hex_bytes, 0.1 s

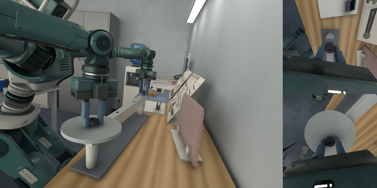R -112 186 416, -1 100 0, 77 1 63, 31. L 34 186 894, -1 100 0, 87 0 -49, 30. Base. Camera 337, 2 22 97, 99 -11 0

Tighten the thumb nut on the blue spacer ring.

7FE7FA8017EF809AA5C507FA80A801805804AADC63800800800
